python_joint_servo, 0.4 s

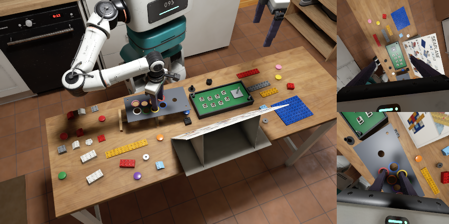R joints 65 53 -74 130 -104 97 42, 337 -197 105, 0 -1 -100, 53 -85 1, 48. L joints 141 27 -124 76 -47 96 -82, 481 199 413, 0 0 -100, 86 -50 0, 128. Torso joints 389. Base. Camera 928 -543 1046, -46 31 -83, 57 82 -1
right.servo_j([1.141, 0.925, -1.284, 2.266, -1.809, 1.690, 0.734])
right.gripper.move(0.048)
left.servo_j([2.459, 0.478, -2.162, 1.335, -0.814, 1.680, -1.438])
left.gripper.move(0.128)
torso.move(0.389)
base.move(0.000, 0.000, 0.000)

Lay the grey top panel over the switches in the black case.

right.servo_j([1.294, 0.619, -1.327, 2.084, -1.732, 1.752, 0.841])
right.gripper.move(0.038)
left.servo_j([2.459, 0.479, -2.162, 1.337, -0.814, 1.678, -1.438])
